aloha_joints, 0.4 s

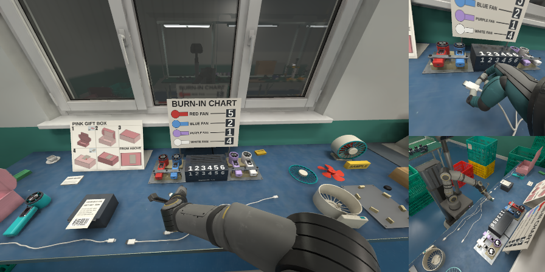R joints -75 -3 -22 131 108 -37 -27, 387 269 92, 31 49 -82, 84 -54 0, 6, tips 16 26 91, 15 50 92, 5 38 53. Torso joints 363. Base. Camera 29 155 617, 85 -4 -53, -4 -100 0
[-1.305, -0.051, -0.387, 2.295, 1.882, -0.646, -0.475, 0.07, 0.016, 0.026, 0.091, 0.015, 0.050, 0.092, 0.005, 0.038, 0.053, 0.363, 0.000, 0.000, 0.000]

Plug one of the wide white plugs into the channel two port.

[-1.281, 0.037, -0.384, 2.206, 2.028, -0.871, -0.355, 0.00, 0.016, 0.034, 0.087, 0.017, 0.042, 0.087, 0.005, 0.038, 0.053, 0.363, 0.000, 0.000, 0.000]
